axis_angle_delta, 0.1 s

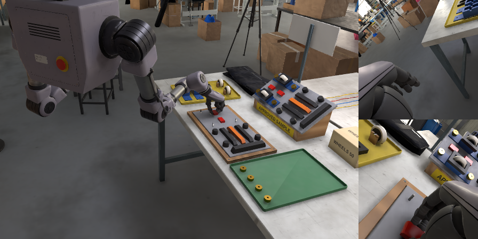R 602 -296 37, 4 -5 -100, 76 -65 6, 17, tips 15 31 124, 22 63 125, 5 63 125, -12 43 56, -28 40 51. L 440 300 131, 0 0 -100, -100 0 0, 96, tips 15 12 123, 26 -105 124, 5 -106 125, -16 -106 122, -40 -102 103. Base. Camera -691 -736 773, 77 38 -50, 45 -89 2

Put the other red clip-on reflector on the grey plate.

right position: 0.0 0.0 0.0; gripper: 1.8; thumb: 0.0 0.0 0.0; index: 0.0 0.1 0.0; middle: 0.0 0.1 0.0; ring: 0.0 0.0 0.0; little: 0.0 0.0 0.0
left position: 0.0 0.0 0.0; thumb: 0.0 0.0 0.0; index: 0.0 0.0 0.0; middle: 0.0 0.0 0.0
base: 0.0 0.0 0.0
